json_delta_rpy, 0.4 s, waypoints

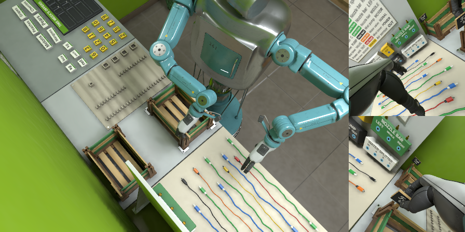R 488 91 185, 4 -1 -100, 97 -23 4, 3, tips 15 39 124, 24 56 125, 7 57 125. L 407 389 220, 0 0 -100, -100 0 0, 96, tips 15 12 123, 21 -106 124, 4 -106 125. Base. Camera 868 335 1476, -30 -24 -92, -64 77 0

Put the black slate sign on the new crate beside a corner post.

{"right": {"position": {"x": -0.1, "y": -0.9, "z": -7.3}, "rotation": {"roll": -0.1, "pitch": 0.1, "yaw": 0.2}, "grip": 0.00, "thumb": {"thumb_x": 2.1, "thumb_y": 17.9, "thumb_z": -6.9}, "index": {"index_x": -2.0, "index_y": -9.4, "index_z": -3.7}, "middle": {"middle_x": -1.0, "middle_y": -8.7, "middle_z": -4.0}}, "left": {"position": {"x": 0.0, "y": 0.0, "z": -0.2}}}
